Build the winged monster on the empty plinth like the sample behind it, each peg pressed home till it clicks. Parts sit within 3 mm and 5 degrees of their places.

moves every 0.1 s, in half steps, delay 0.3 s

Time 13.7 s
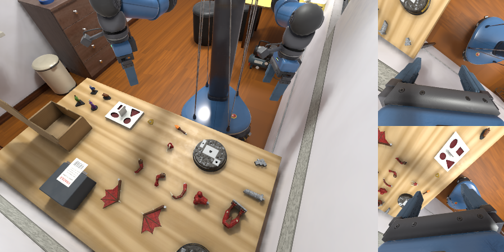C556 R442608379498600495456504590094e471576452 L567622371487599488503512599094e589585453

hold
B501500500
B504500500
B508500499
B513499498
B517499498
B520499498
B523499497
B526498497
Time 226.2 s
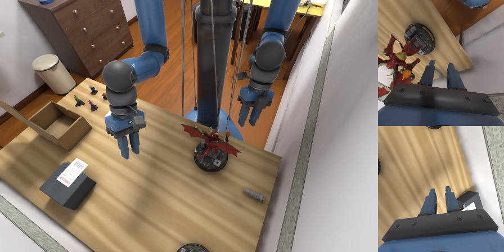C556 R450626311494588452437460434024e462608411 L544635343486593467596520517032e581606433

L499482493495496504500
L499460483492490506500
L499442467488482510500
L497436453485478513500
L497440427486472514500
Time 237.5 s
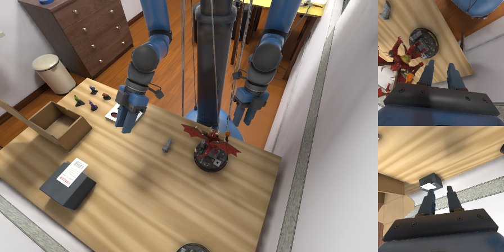C556 R440624332458571444575493434031e464607441 L541636344484594470594524525034e580606431

R519522513522460536500
R519522513521460535500
R519522513521460535500
R520522515522458536500
R520520512522458536500
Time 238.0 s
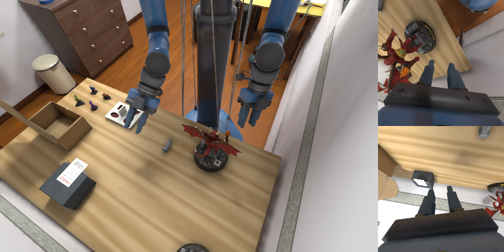C556 R446631336455569443589533470031e461606447 L543636342487593467594522526034e580606432

R520522512521460537500
R520522512519460536500
R519522513519460536500
R519522513521460537500
R520520512519460536500
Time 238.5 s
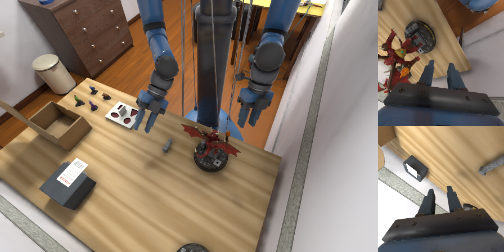C556 R451637340455565439575565513031e456604452 L543636342487593467594522526034e580606432

R520520512518460537500
R519520510518460537500
R520522512518460537500
R520520512516460538500
R520520512518460540500
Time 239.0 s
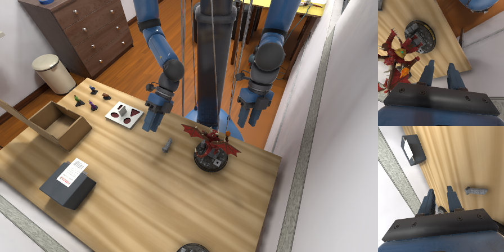C556 R457643343457561433536579549031e450602456 L543636342487593467594522526034e580606432

R520520512516460538500
R520522512515458540500
R520520512515458540500
R519520510515460540500
R519520510512462539500
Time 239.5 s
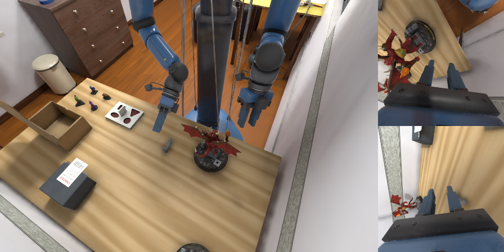C556 R462648346462557428484573566031e444600456 L543636342487593467594522526034e580606432

R522522511512460539500
R520522509512462539500
R518520509509466536500
R515516506508470532500
R512514505506476526500
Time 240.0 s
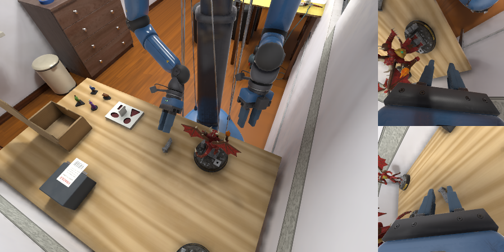C556 R468654349470554421435549558031e439599456 L543636342487593467594522526034e580606432

R508514501505484519500
R506516495503492510500
R502512493501498504500
hold
hold
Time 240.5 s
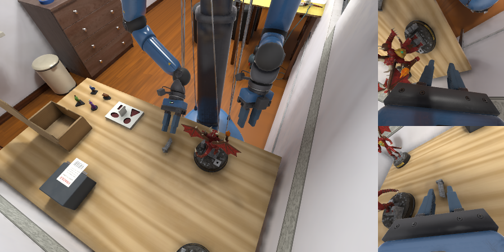C556 R471659351475552418412523541031e436599454 L543636342487593467594522526034e580606432

hold
R500500500
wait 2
R497510484500498500500
R493520470500496500500
R491524464500496500500
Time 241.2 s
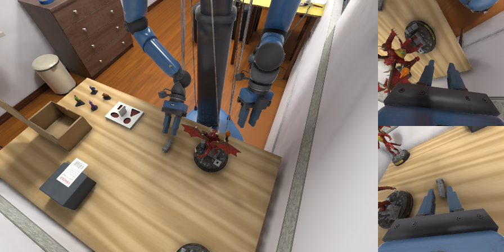C556 R472661350475552418411521541031e438600453 L543636342487593467594522526034e580606432

R492522468
R494514477
R496508485
hold
hold
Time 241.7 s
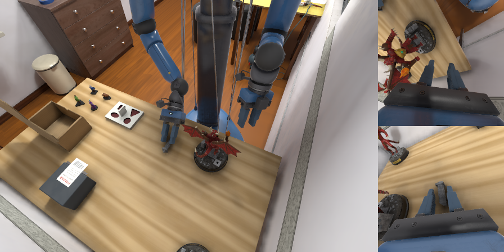C556 R470666342477552418410521538031e447602453 L544636342487593467594522526034e580606432

R500500500500500500469
R500500500
hold
hold
hold
hold
